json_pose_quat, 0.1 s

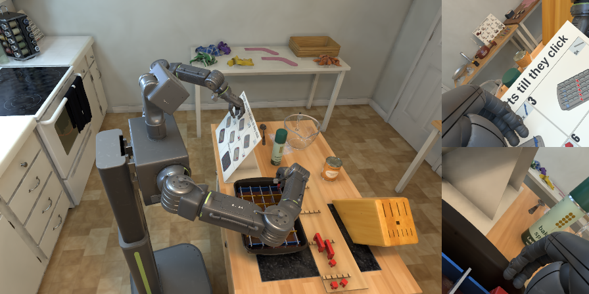R 554 -61 979, 2 9 -100, 25 97 9, 22, tips 12 22 104, 21 57 106, 5 57 106, -8 34 55, -18 33 50. L 442 227 1173, 5 -3 -100, -90 43 -6, 9, tips 13 -29 104, 20 -50 106, 5 -50 105, -8 -33 55, -18 -33 50. Base. Camera -1 -769 1894, 27 72 -64, 94 -33 3
{"right": {"position": [0.554, -0.061, 0.979], "rotation": [0.006, 0.124, 0.991, 0.044], "gripper": 0.022, "thumb": [0.012, 0.022, 0.104], "index": [0.021, 0.057, 0.106], "middle": [0.005, 0.057, 0.106], "ring": [-0.008, 0.034, 0.055], "little": [-0.018, 0.033, 0.050]}, "left": {"position": [0.442, 0.227, 1.173], "rotation": [0.014, -0.535, 0.845, -0.029], "gripper": 0.009, "thumb": [0.013, -0.029, 0.104], "index": [0.020, -0.050, 0.106], "middle": [0.005, -0.050, 0.105], "ring": [-0.008, -0.033, 0.055], "little": [-0.018, -0.033, 0.050]}, "base": [0.000, 0.000, 0.000]}

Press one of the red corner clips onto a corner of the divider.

{"right": {"position": [0.555, -0.061, 0.979], "gripper": 0.021, "thumb": [0.013, 0.023, 0.104], "index": [0.020, 0.057, 0.105], "middle": [0.006, 0.056, 0.106], "ring": [-0.008, 0.033, 0.056], "little": [-0.018, 0.033, 0.049]}, "left": {"thumb": [0.013, -0.028, 0.104], "ring": [-0.008, -0.034, 0.055], "little": [-0.018, -0.033, 0.049]}}
